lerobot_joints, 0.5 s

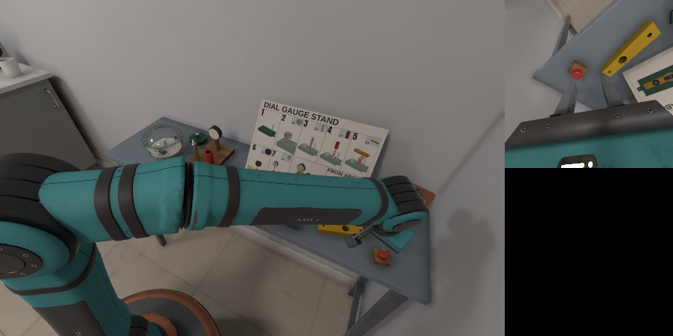R joints 66 6 101 12 55 -31, 386 -641 103, 28 -22 -93, 64 77 1, 44. Camera 0 -396 653, 72 16 -68, 21 -98 0
{"j1.pos": 66.1, "j2.pos": 5.9, "j3.pos": 100.6, "j4.pos": 11.7, "j5.pos": 55.4, "j6.pos": -31.0, "grip.pos": 40}

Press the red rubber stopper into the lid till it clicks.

{"j1.pos": 67.5, "j2.pos": 9.2, "j3.pos": 99.6, "j4.pos": 11.3, "j5.pos": 52.8, "j6.pos": -30.8, "grip.pos": 40}
